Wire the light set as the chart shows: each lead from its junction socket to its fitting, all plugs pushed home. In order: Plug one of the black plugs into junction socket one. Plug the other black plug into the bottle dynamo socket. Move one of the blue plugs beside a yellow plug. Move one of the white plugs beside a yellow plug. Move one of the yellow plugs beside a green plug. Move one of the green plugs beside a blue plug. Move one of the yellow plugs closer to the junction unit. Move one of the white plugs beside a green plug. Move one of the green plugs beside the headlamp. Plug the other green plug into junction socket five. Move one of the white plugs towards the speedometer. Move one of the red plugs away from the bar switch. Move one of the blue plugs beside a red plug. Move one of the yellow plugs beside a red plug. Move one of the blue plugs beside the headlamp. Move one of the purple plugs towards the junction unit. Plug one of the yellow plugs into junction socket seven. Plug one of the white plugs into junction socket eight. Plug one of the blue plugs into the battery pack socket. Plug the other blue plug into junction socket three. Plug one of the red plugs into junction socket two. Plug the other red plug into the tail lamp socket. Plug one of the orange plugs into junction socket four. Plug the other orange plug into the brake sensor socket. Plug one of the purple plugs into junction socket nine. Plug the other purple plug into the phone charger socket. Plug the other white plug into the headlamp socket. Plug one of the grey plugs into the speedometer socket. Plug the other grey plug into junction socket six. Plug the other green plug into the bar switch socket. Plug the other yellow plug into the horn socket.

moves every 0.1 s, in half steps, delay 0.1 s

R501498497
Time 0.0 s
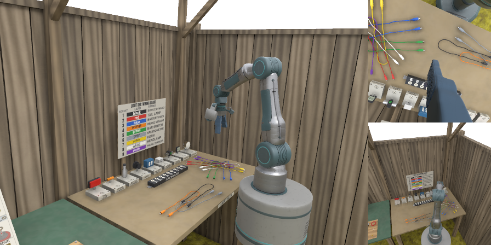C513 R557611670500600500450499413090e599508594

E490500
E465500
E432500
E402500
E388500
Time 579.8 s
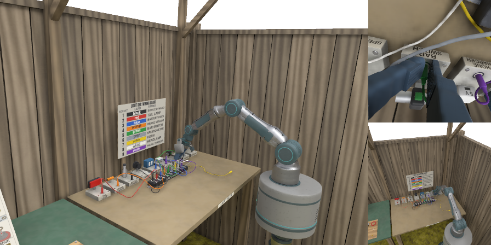C513 R492683740460591513444487418010e583573684

hold
hold
R502496499
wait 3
R502496499500500500510
hold
hold
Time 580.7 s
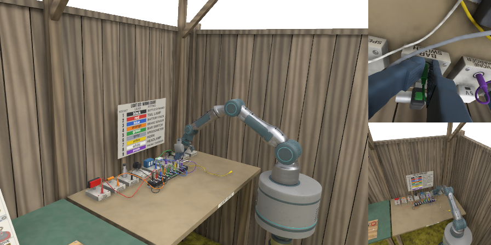C513 R492683740460591513444487418010e583572684

hold
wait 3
R502498496
R504498495
R509488492501498497500
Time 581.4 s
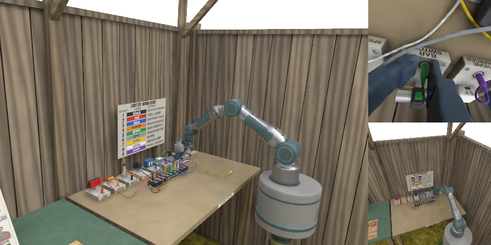C513 R492683740460591513444487418020e583572684

R513472491501496494500
R521456492502490489500
R529446489503486482500
R532440488503482475500
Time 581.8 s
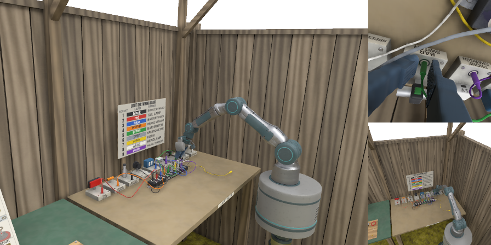C513 R495678738463592513446490416020e584569683

R534440487505478472500
R538448486506476469500
R546460484506476468500
R554476480506478469500
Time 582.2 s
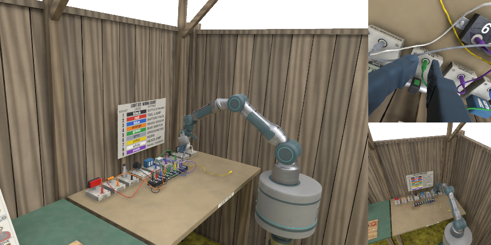C513 R502667736480597512459502409020e586564679

R562492476505478470500
R567504473505476468500
R566508471505476468500
R568508471506478468500
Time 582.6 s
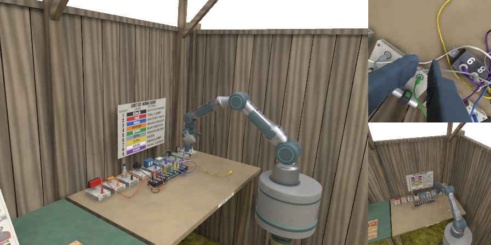C513 R514665732499599514477513404020e587560676

R569508472505478469500
R569508474506476469500
R569508473504476470514
R568508473505478468500
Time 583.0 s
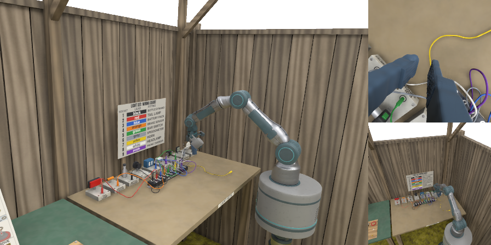C513 R528667726518596519497520402020e588557672

R566506473505478468500
R566508474506478468500
R568506473507478470500
R566506474505478471500
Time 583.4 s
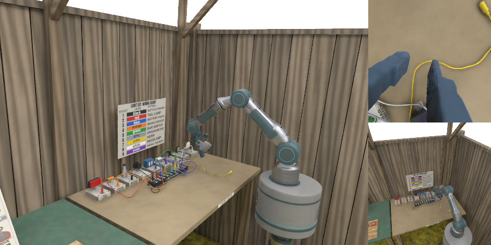C513 R542669721535590528519522404034e588555667

R567506474505476469500
R565506475505476469500
R565506474505478469500
R565504476506478471500
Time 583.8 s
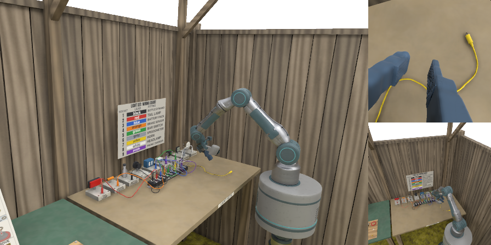C513 R555671716547579538540520410034e587553663

R567506475505478471500
R566506474506478470500
R566506475507478469500
R564504476506478470500
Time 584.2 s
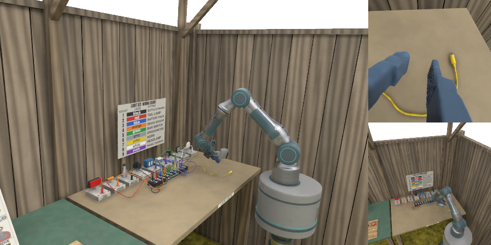C513 R569672710556566550557513419034e585553658

R563504475505478469500
R562506477505478469500
R561508478505478471500
R549516482504478472500
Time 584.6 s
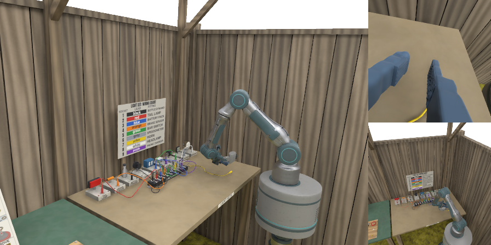C513 R582674705559551563572502431034e582555653

R536522486505480473500
R522524493505486479500
R511520498501490487500
R504510500500496493500
